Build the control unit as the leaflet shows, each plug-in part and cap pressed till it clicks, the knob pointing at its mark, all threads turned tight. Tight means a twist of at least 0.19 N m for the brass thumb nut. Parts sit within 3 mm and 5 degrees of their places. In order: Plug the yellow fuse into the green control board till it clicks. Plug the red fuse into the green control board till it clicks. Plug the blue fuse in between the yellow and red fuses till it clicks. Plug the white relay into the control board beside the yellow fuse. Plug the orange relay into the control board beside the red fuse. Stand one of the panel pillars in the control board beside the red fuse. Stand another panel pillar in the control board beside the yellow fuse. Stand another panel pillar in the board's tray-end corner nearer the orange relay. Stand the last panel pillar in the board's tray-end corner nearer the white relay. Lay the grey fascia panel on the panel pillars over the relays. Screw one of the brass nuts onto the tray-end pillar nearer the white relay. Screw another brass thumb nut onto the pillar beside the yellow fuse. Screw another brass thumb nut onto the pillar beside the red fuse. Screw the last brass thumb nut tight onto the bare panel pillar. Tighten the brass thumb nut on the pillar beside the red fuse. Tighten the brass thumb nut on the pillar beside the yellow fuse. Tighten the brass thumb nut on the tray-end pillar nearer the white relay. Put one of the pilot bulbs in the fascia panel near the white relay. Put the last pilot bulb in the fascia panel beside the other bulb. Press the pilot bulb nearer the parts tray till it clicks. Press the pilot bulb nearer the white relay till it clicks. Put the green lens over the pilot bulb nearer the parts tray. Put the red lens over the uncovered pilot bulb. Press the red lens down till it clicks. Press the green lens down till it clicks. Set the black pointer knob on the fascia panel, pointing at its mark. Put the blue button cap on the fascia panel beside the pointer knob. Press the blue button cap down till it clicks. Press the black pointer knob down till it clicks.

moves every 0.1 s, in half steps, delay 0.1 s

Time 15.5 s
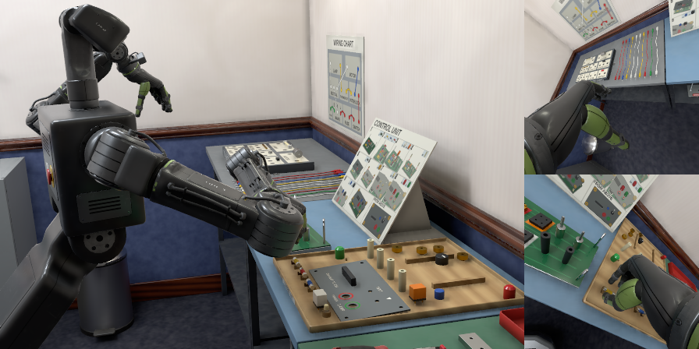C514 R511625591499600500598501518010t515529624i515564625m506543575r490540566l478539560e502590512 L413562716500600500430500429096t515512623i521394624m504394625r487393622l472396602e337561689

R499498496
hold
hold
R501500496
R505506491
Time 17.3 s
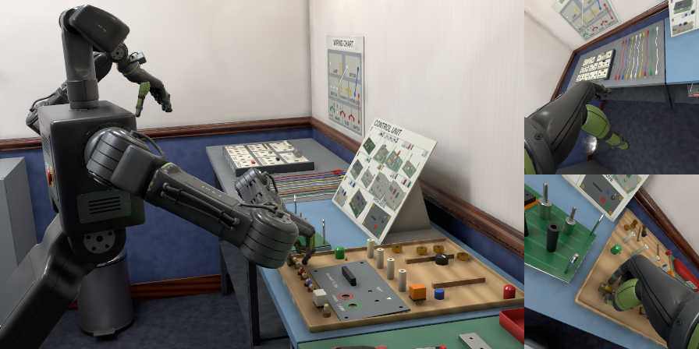C514 R515636586499600500598501518009t515530624i515564625m506543575r490540566l478539560e499592504 L413562716500600500430500429096t515512623i521394624m504394625r487393622l472396602e337561689

Rt500504500i500496500
Rt500499500i500496500
Ri500496500
Ri500496500
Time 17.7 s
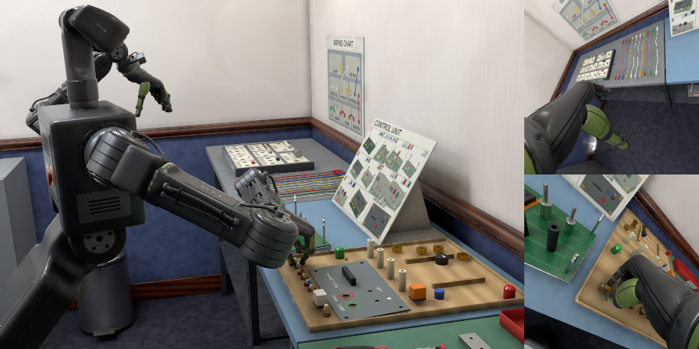C514 R515636586499600500598501518002t515534625i516558625m506543574r490540566l478539560e499592504 L413562716500600500430500429096t515512623i521394624m504394625r487393622l472396602e337561689

Ri500496500
Ri500495500
Rt500502500i500497500
Rt501506499i501495498m500500499r500500499l501500499
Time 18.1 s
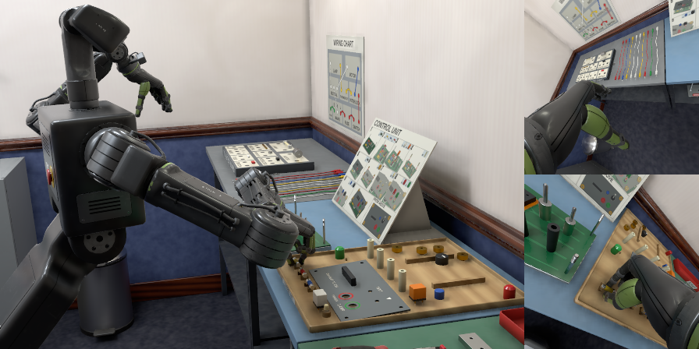C514 R515636586499600500598501518003t515532624i516555626m506543574r490540566l478539560e499592504 L413562716500600500430500429096t515512623i521394624m504394625r487393622l472396602e337561689

Rt501511497i501492496m500500497r500500497l501500497
Rt501510497
Rt501511497i501492497m500500497r500500497l501500497
Rt501510498m500500497r500500497l501500497
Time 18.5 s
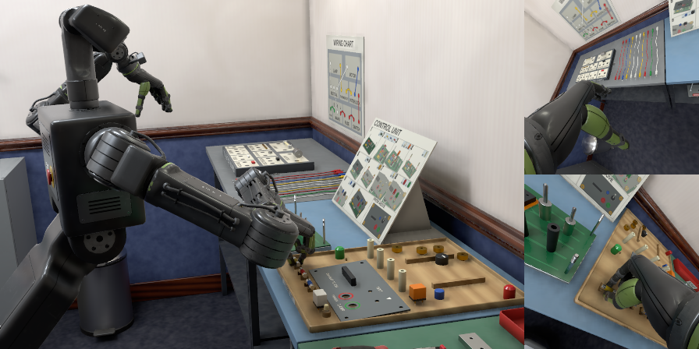C514 R515636586499600500598501518000t515533624i516554625m506543572r490540564l479539557e499592504 L413562716500600500430500429096t515512623i521394624m504394625r487393622l472396602e337561689

Rt501509498m500500497
Ri502491497m500500497r500500497l500500498
R500492498m500500497r500500497l500500498
R500480498
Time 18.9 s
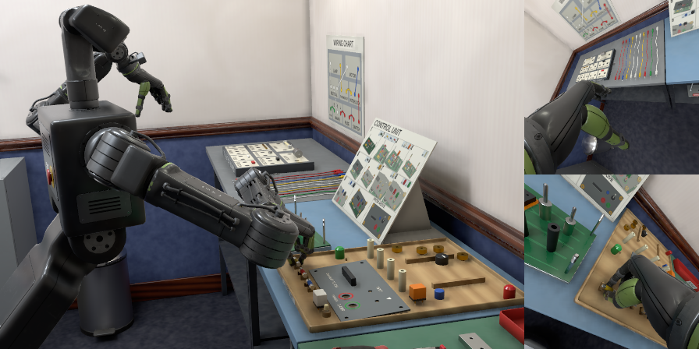C514 R515636586499600500598501518000t515534624i516554625m506544569r490540561l479539555e499592504 L413562716500600500430500429096t515512623i521394624m504394625r487393622l472396602e337561689

R496462501m500500497r500501497l500501498
R489442506
R468442522498500500500m500500497
R441464542
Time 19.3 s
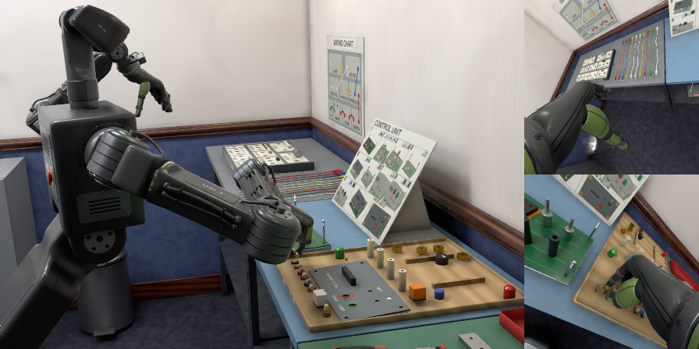C514 R514628586499600500598501518000t515534624i517554625m506544565r490540557l479540552e501590505 L413562716500600500430500429096t515512623i521394624m504394625r487393622l472396602e337561689

R423482557m500501498r500501499l500501499e514500591
R416492562498500498500e517482602
R417496564e515464612
R421500569498500500500r499502499e508454619
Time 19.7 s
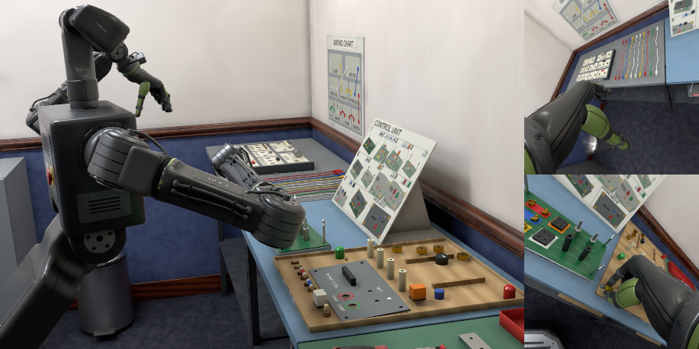C514 R499623598500600499598500518000t515534624i517554625m506544563r490541557l478541551e504589523 L413562716500600500430500429096t515512623i521394624m504394625r487393622l472396602e337561689

R435500579e498446623
R456498590498500500500e491438616
R481500598e484430605
R507500600498500500500e479438588
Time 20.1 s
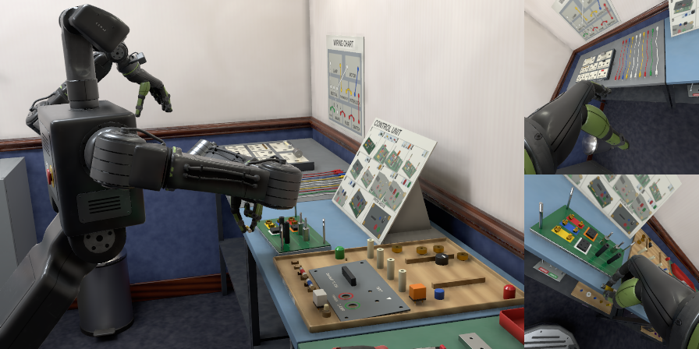C514 R485623615500600497598500518000t515534624i517554625m506545563r490543556l478541551e504578549 L413562716500600500430500429096t515512623i521394624m504394625r487393622l472396602e337561689

R529498600e473466571
R546498596500498500500e471492556
R555500591500498500500e468506554
R556502587t502509497
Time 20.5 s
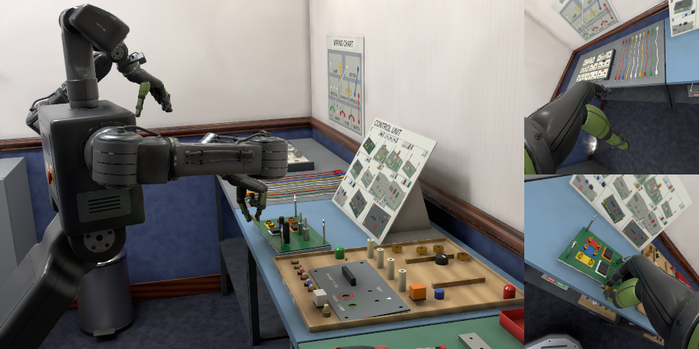C514 R490624637501600495598500518000t515534624i517554625m506545563r490543556l478541551e499569565 L413562716500600500430500429096t515512623i521394624m504394625r487393622l472396602e337561689

R547512574500500500500
R535532550
R520542525
R509538507
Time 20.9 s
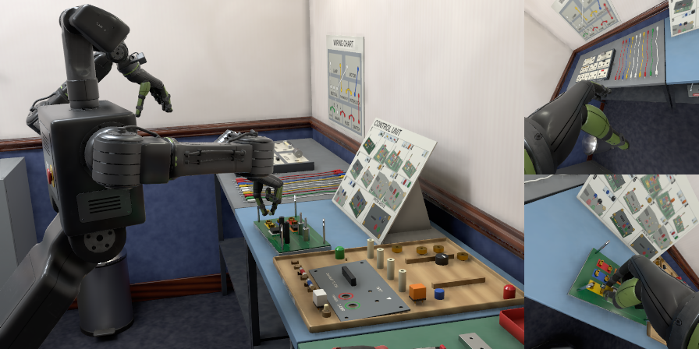C514 R500627653500600494598501518000t515534624i517554625m506545563r490543556l478541551e491571576 L413562716500600500430500429096t515512623i521394624m504394625r487393622l472396602e337561689

R502524498
hold
hold
hold
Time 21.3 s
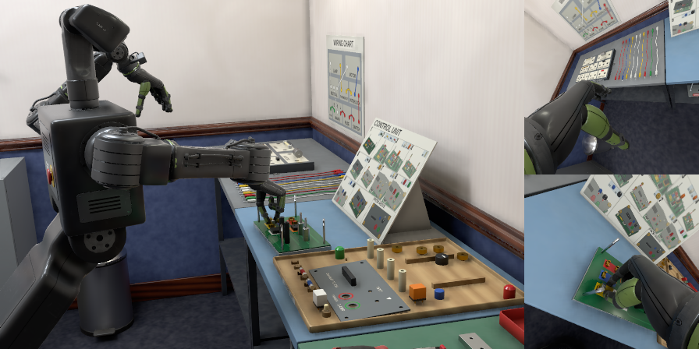C514 R501633654501600495598500518000t515534624i517554625m506545563r490543556l478541551e490574576 L413562716500600500430500429096t515512623i521394624m504394625r487393622l472396602e337561689

R496498497
R494494497
R492492497
R494492497t502509498
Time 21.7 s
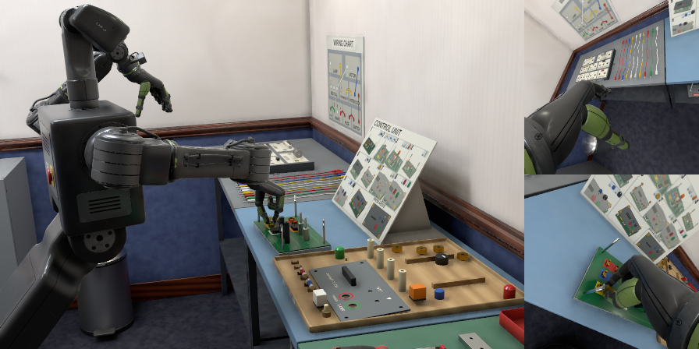C514 R500632654501600495598500518000t516534624i517554625m506545563r490543556l478541551e490574576 L413562716500600500430500429096t515512623i521394624m504394625r487393622l472396602e337561689

hold
R498498498
R498502498
R498506498
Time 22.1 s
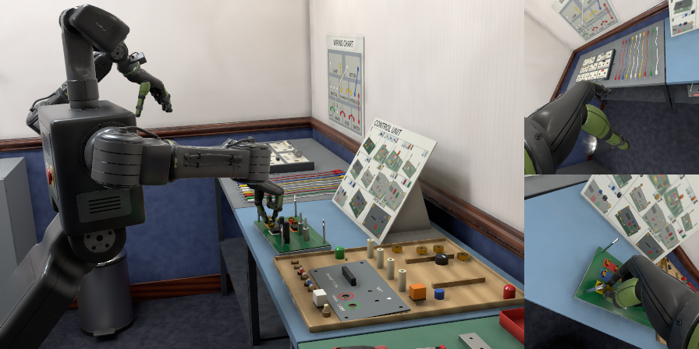C514 R499632654501600495598500518000t516534624i517554625m506545563r490543556l478541551e490574576 L413562716500600500430500429096t515512623i521394624m504394625r487393622l472396602e337561689

R498504498
hold
Ri500495499
hold
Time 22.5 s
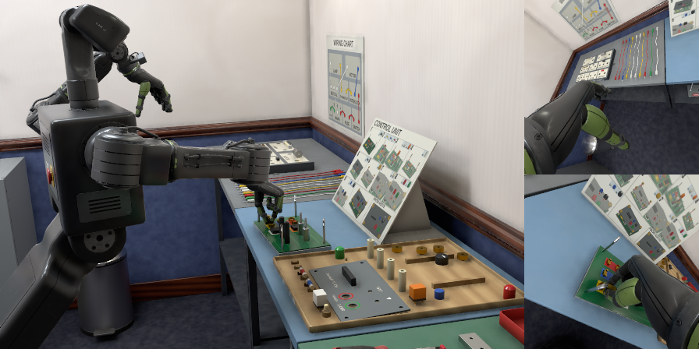C514 R499633654501600495598500518000t517538624i518550624m506545563r490543556l478541551e490575576 L413562716500600500430500429096t515512623i521394624m504394625r487393622l472396602e337561689

hold
R501500496t501507498i501494498
hold
R501502496
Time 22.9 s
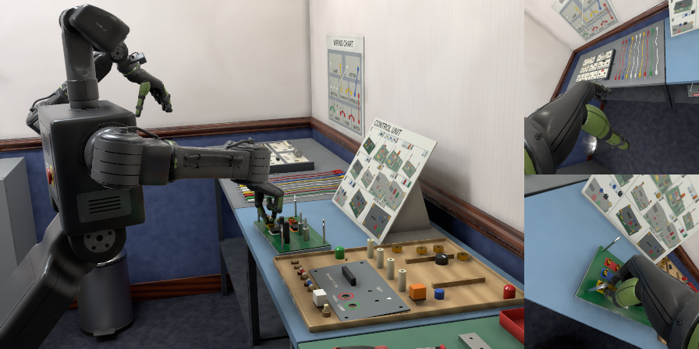C514 R499633654501600495598500518000t517537624i517551625m506545563r490543556l478541551e490575576 L413562716500600500430500429096t515512623i521394624m504394625r487393622l472396602e337561689

R498502498
R498502498
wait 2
Rt500504499i500497499
Rt500501500i500499500
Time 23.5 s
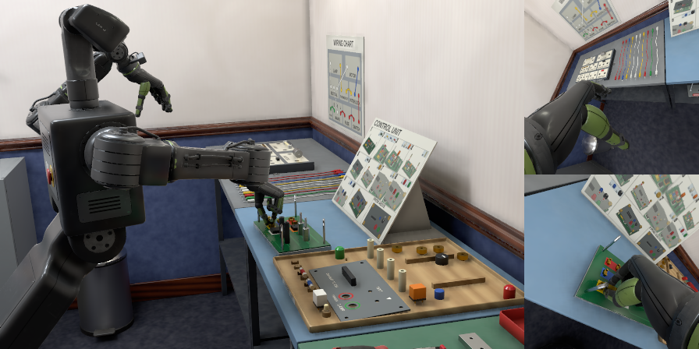C514 R499634654501600495598500518000t517538624i517551625m506545563r490543556l478541551e490575576 L413562716500600500430500429096t515512623i521394624m504394625r487393622l472396602e337561689

Rt500498500i500502500
Rt500496500i500504500
Rt500493500i499511500m500499503r500499502l500499502
Rt499492500i498513499m500499505r501497503l501497503
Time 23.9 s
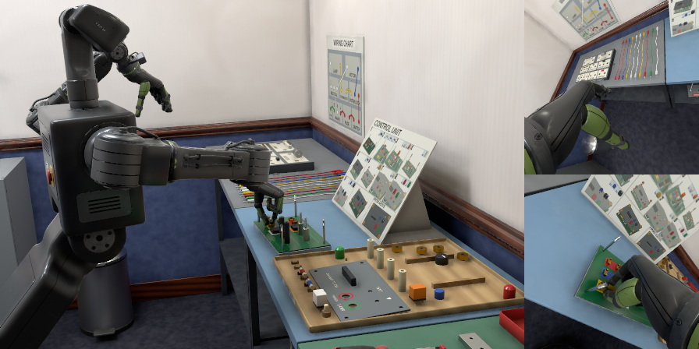C514 R499634654501600495598500518000t516535624i517552625m506545563r490543556l478541551e490575576 L413562716500600500430500429096t515512623i521394624m504394625r487393622l472396602e337561689

Rt499492500i498513499m500497505r500498506l501498505
Rt499493500i498510500m500500506r500499504
Ri500502501m500500505r500500503
Rt499495501i500497501r500500502l500500502
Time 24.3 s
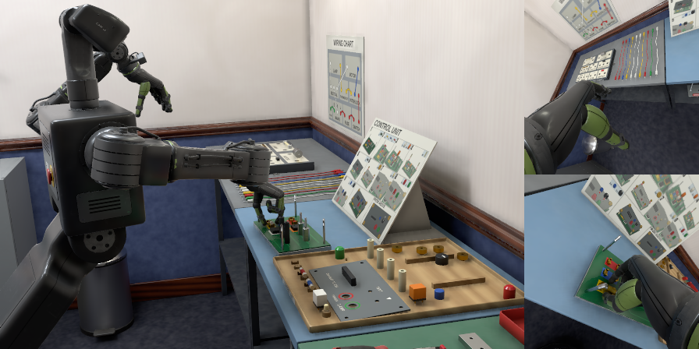C514 R499634654501600495598500518012t515528623i515566624m506543570r490540561l479539556e490575576 L413562716500600500430500429096t515512623i521394624m504394625r487393622l472396602e337561689

Rt500503501i500499501m500501504r500500504l500500504
Ri500496500r500500504l500500503
Rt500506500
R500500498496500499500t500504499
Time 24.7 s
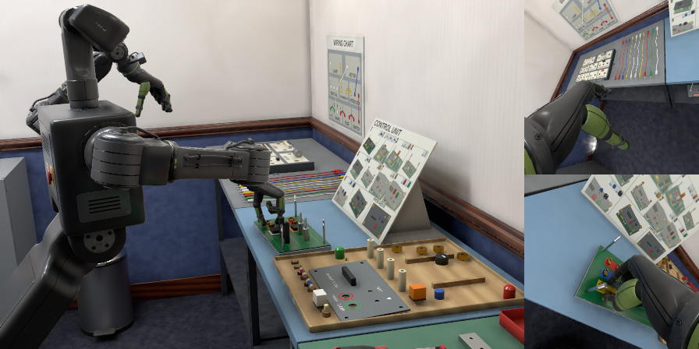C514 R499634654501600495598500518012t515528625i515565625m506544574r490540565l478539559e490575576 L413562716500600500430500429096t515512623i521394624m504394625r487393622l472396602e337561689

R500500498492500499500t501508498i501493498m500500497r500500498l501500498
R502498498486498498500t501509498i501492498r500500497e481504519
R500496498481496495500m500500497l501500497e471512528
R498496498479496495500t500504499m500500497r500500497l501500497
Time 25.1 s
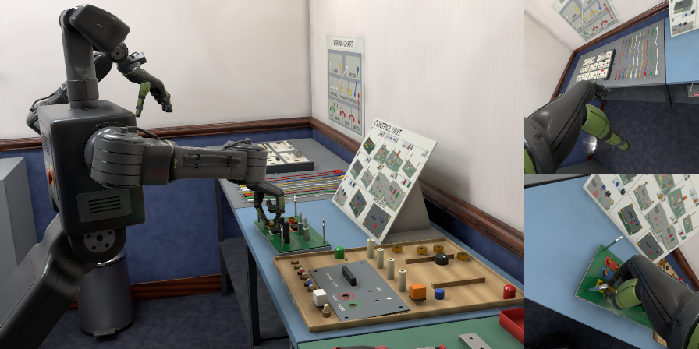C514 R500634654502599487598501519001t516535623i516558624m507544572r490540564l479539558e488575578 L413562716500600500430500429096t515512623i521394624m504394625r487393622l472396602e337561689

R498496498483496495500t500504499i501496499m500500497r500500497
R500496498490498499500t500503499i500497499m500500497r500500497l500500498
R500496498t500501500i500498500m500500497r500500497l500500498
Rt500501500i500500501m500500497r500501498l500501499
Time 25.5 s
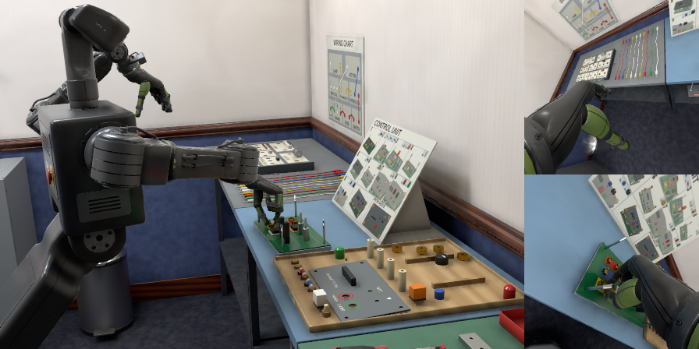C514 R499634654504597477598501521000t515535623i516557624m507544569r490540561l479539555e483576583 L413562716500600500430500429096t515512623i521394624m504394625r487393622l472396602e337561689

Rt500499500i500501500m500500499
Rt501504499i501496499l500501500
Rt501505499i501495498m500500499r499501499l500501499
Rm500501498r499501498
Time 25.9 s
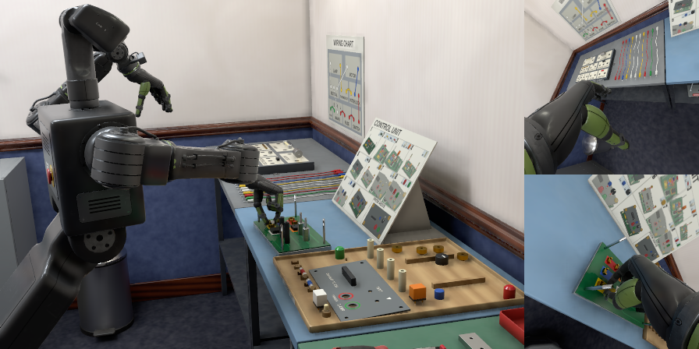C514 R500633654504597477598501521001t516535623i516557624m507544567r491541559l479540554e483576583 L413562716500600500430500429096t515512623i521394624m504394625r487393622l472396602e337561689

Rt500505499i500495499l500501498
Rm500501498r500501498
Rt500506498i500494498m500500498
Ri501493498r500501499
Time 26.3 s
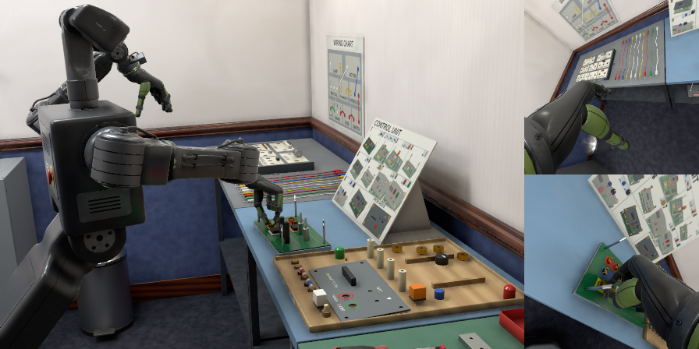C514 R500633654504597477598501521000t515536624i516557625m507545564r490542557l478541552e483576583 L413562716500600500430500429096t515512623i521394624m504394625r487393622l472396602e337561689

R498494498
R498488498l500500499
R500486498506500501500r500501499
R501488496517498505500
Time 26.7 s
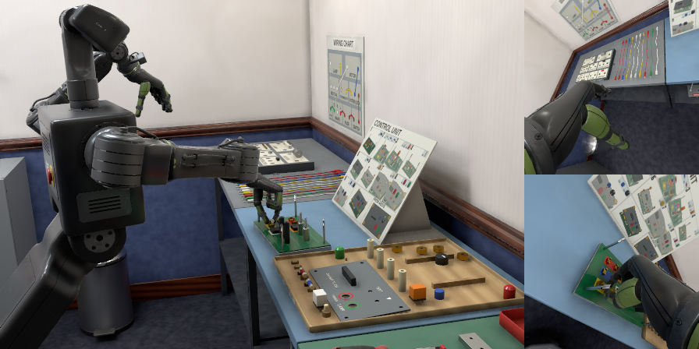C514 R499632654504597477598501521000t515536623i516556625m507545563r490543556l478541551e483575583 L413562716500600500430500429096t515512623i521394624m504394625r487393622l472396602e337561689

R501492494523498506500
R499494494521498507500
R499496496519498507500
R498498498517498505500
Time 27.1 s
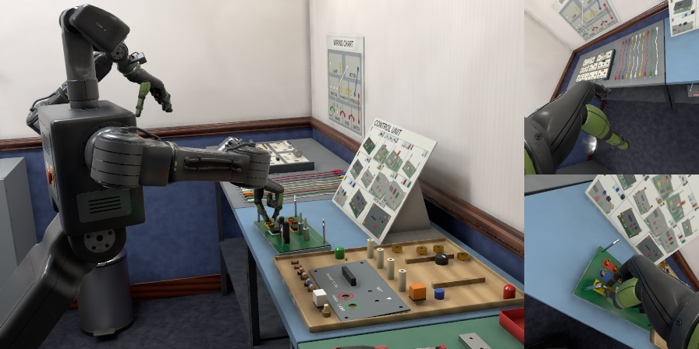C514 R499631654500600492597502523000t515536623i516556625m507545563r490543556l478541551e489576576 L413562716500600500430500429096t515512623i521394624m504394625r487393622l472396602e337561689

R498498498519498505500
R498498498525498508500
R498500498523498508500
R498502502
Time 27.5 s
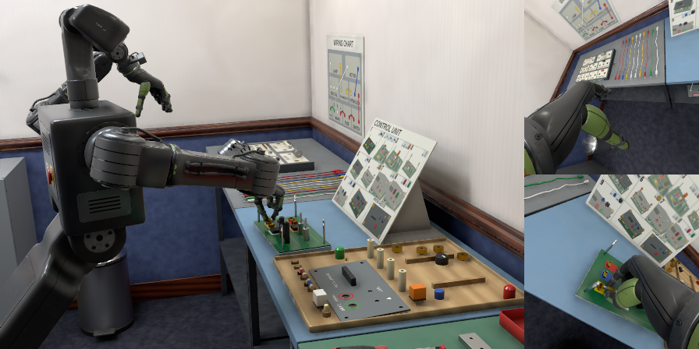C514 R499631654496600508597502524000t515536623i516556625m507545563r490543556l478541551e494579569 L413562716500600500430500429096t515512623i521394624m504394625r487393622l472396602e337561689

R497502504504500501500
R498500502
hold
hold
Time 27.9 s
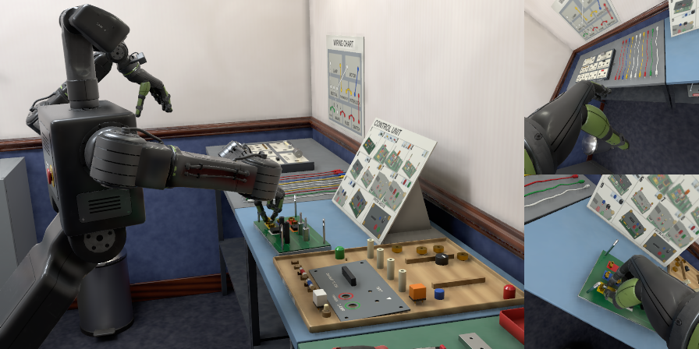C514 R499631655495599512597502525000t515536623i516556625m507545563r490543556l478541551e494581567 L413562716500600500430500429096t515512623i521394624m504394625r487393622l472396602e337561689

hold
R500498498
hold
R500500498t501506499
R500502498
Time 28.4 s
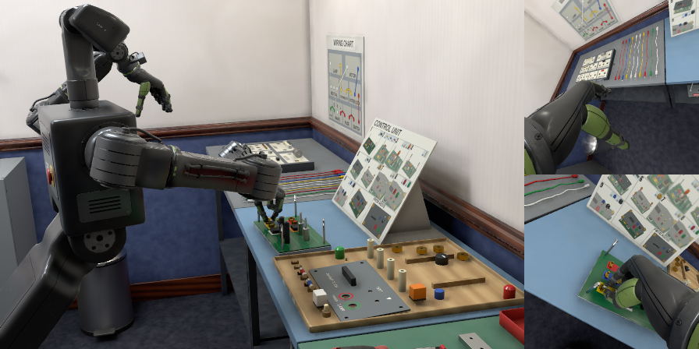C514 R499631655495599512597502525000t515536623i516556625m507545563r490543556l478541551e494581567 L413562716500600500430500429096t515512623i521394624m504394625r487393622l472396602e337561689

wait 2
Rt501505498i501495498
Rt500502499i500498499
Rt500499500i500501500
Rt500497500i500503500
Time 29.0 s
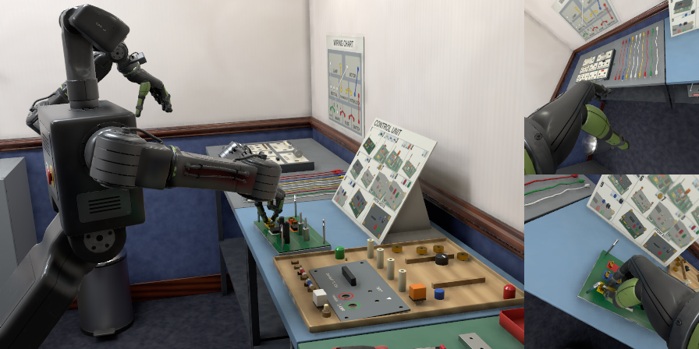C514 R499632655495599512597502525001t515535624i516557625m507545563r490543556l478541551e494581567 L413562716500600500430500429096t515512623i521394624m504394625r487393622l472396602e337561689

hold
hold
Ri499502500m500500502r500499502l500499501
R501492496494500497500i499502501m500500504r500496504l501498505
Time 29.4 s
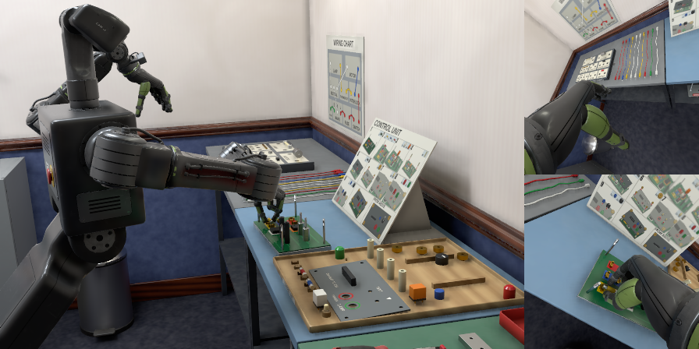C514 R499632655495599512597502525005t515533624i516559625m507545563r490543556l478541551e494581567 L413562716500600500430500429096t515512623i521394624m504394625r487393622l472396602e337561689

R501486496487500494500t500499501m500499504r500499505l500499504
R499480496483498493500i500501501m499499507r500499503l501499503
R499480494485496494500i500501500m499500504r500501504l501499504
Rm500501504l501499504
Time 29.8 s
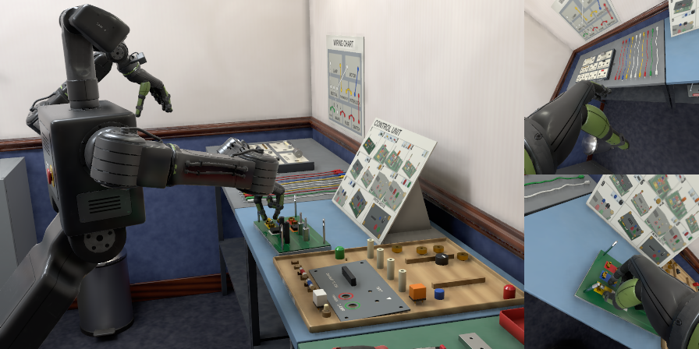C514 R499629654499600502597501526006t515532625i515562626m506543569r490541561l478540555e493579571 L413562716500600500430500429096t515512623i521394624m504394625r487393622l472396602e337561689

Rm500500502r500501503
R498498498m500500502r500500502
Rt500506500i501494500m500499503r500499503l500500501
hold
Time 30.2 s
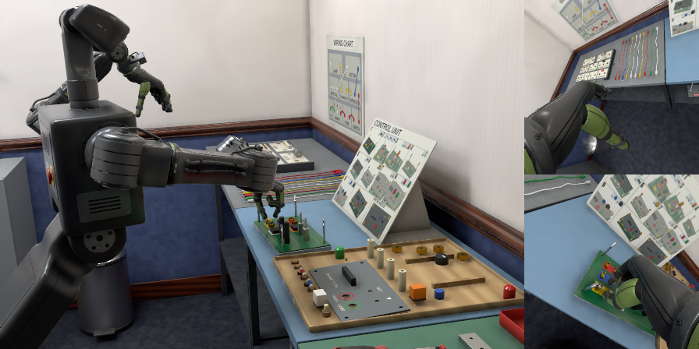C514 R499629654500600500596500526007t515531625i515562626m506544572r490542564l479539559e493578571 L413562716500600500430500429096t515512623i521394624m504394625r487393622l472396602e337561689

Rt500506500i501494500
Rt500506500i500494500
Rt500505500i500494500
Rt500503499
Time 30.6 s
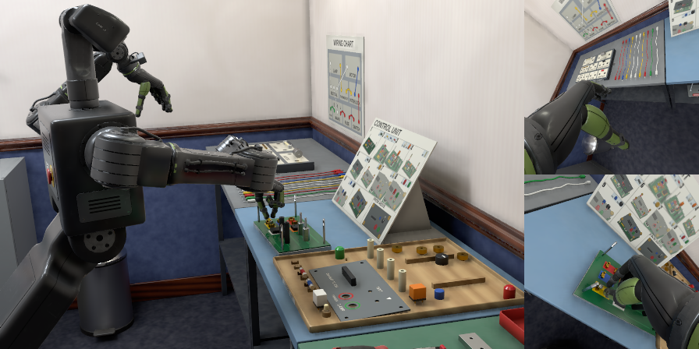C514 R499629654500600500596500526000t515539625i516555626m506543574r490540566l479539559e493578572 L413562716500600500430500429096t515512623i521394624m504394625r487393622l472396602e337561689

R500502498t500507498i501492498m500500499r500500499
R500510498t501512496i502489496m500500497r500500497l501501498
R500518498t500507498i501495498l501500497
R498522498t500508498i501493498m500500497r500500497
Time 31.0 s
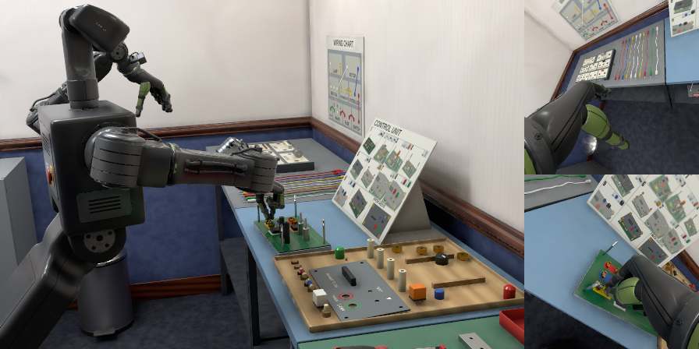C514 R499630654500600500596500526000t515541625i517552626m506543572r490541565l479539558e493578572 L413562716500600500430500429096t515512623i521394624m504394625r487393622l472396602e337561689

R499526496t501508497i502492497m500500497r500500497l500500498e495506505
R501530496i501492497m500500497
R501532496r500501498l500501499
Rl500501499
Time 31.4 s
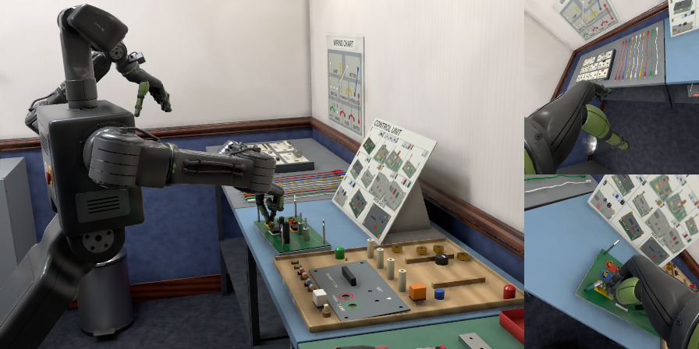C514 R499631654501600501596499526000t514541624i517552625m506543569r490540561l479539556e492578572 L412562716500600500430500429096t515512623i521394624m504394625r487393622l472396602e337561689

Rm500501499
hold
hold
R499518496
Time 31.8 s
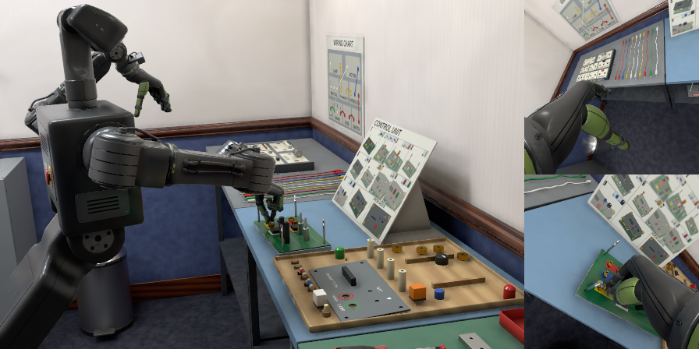C514 R499632655501600501596499526000t514541624i517552625m506544568r490541561l479540555e492579572 L412562716500600500430500429096t515512623i521394624m504394625r487393622l472396602e337561689

R501504496
R501492496498500502500
R501478496
R499454496
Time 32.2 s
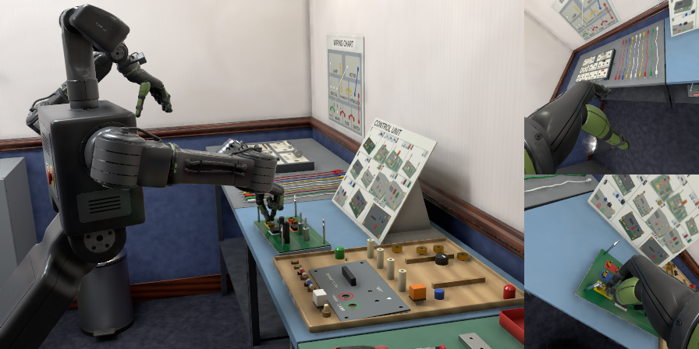C514 R499630654500600500596500526000t514541624i517552625m506544568r490541561l479540555e492578572 L413562716500600499430499429096t515512623i521394624m504394625r487393622l472396602e337561689

R499434494t501509498i501491497r499500499
R503430478t502510497i502490496m500500499l500500499e518462489
R509436457500502500500t502511497r500500498e529456472
R515456429t502505498i501495498m500500501r500500501l501500500e538468449
